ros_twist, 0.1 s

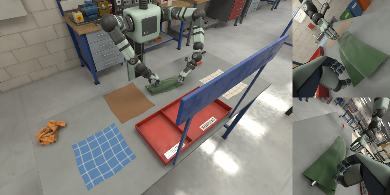R 440 -193 59, 0 0 -100, 29 96 0, 16, tips 13 26 104, 18 55 105, 3 55 105, -10 55 102. L 520 14 41, 0 -1 -100, -2 100 -1, 26, tips 13 -20 104, 17 -59 105, 4 -59 105, -10 -59 102. Base. Camera 1077 -709 770, -57 40 -72, 59 81 -1

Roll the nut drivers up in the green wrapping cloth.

right_twist: {linear: {x: 0.016, y: -0.026, z: 0.005}, angular: {x: -0.03, y: -0.01, z: -0.60}}
right_gripper: {position: 0.018}
right_thumb: {thumb_x: 0.000, thumb_y: 0.000, thumb_z: 0.000}
right_index: {index_x: 0.000, index_y: 0.000, index_z: 0.000}
right_middle: {middle_x: 0.000, middle_y: 0.000, middle_z: 0.000}
right_ring: {ring_x: 0.000, ring_y: 0.000, ring_z: 0.000}
left_twist: {linear: {x: 0.001, y: -0.001, z: -0.017}, angular: {x: 0.00, y: 0.00, z: 0.00}}
left_gripper: {position: 0.026}
left_thumb: {thumb_x: 0.000, thumb_y: 0.000, thumb_z: 0.000}
left_index: {index_x: 0.000, index_y: 0.000, index_z: 0.000}
left_middle: {middle_x: 0.000, middle_y: 0.000, middle_z: 0.000}
left_ring: {ring_x: 0.000, ring_y: 0.000, ring_z: 0.000}
cmd_vel: {linear: {x: 0.000, y: 0.000}, angular: {z: 0.00}}
